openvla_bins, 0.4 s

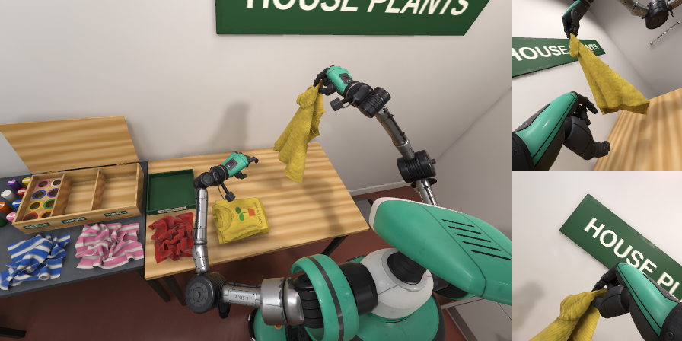R 208 -282 791, -36 -2 93, -24 -96 -11, 0, tips 12 41 122, 17 54 124, 7 45 63, -10 43 56, -22 41 51. L -22 -8 931, 40 15 90, -61 78 14, 39, tips 15 -10 124, 15 -84 125, 6 -43 74, -10 -40 66, -22 -39 60. Base. Camera 971, 10 -64 -76

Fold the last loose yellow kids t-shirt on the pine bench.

128 128 128 128 128 128 0 128 128 128 128 128 128 128 128 128 128 128 128 128 128 128 128 128 128 128 128 128 104 128 128 128 128 128 128 128 128 128 128 128 128 128 128 128 128 128 128
